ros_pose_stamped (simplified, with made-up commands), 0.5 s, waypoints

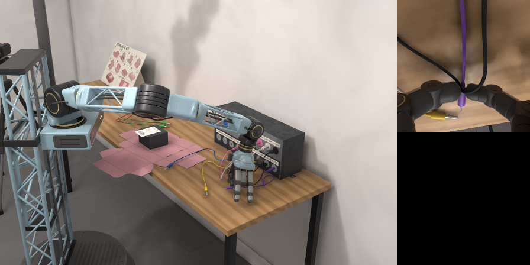R 781 -155 26, -25 -14 -96, 30 -95 6, 4, tips 0 -16 158, 30 109 170, 0 11 160, -30 105 171. Base. Camera 611 -1929 1112, 1 91 -42, 100 -1 0
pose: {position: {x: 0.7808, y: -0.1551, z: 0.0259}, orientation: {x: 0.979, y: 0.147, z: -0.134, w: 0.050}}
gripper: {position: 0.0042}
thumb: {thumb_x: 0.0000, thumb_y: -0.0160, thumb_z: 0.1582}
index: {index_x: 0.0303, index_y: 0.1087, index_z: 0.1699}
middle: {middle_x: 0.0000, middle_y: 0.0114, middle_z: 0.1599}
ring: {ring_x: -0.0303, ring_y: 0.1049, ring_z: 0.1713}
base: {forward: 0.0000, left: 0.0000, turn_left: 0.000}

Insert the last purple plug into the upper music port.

pose: {position: {x: 0.7801, y: -0.1545, z: 0.0530}, orientation: {x: 0.978, y: 0.147, z: -0.136, w: 0.050}}
gripper: {position: 0.0005}
thumb: {thumb_x: 0.0000, thumb_y: -0.0050, thumb_z: 0.1512}
index: {index_x: 0.0303, index_y: 0.1093, index_z: 0.1695}
middle: {middle_x: 0.0000, middle_y: -0.0056, middle_z: 0.1497}
ring: {ring_x: -0.0303, ring_y: 0.0989, ring_z: 0.1750}
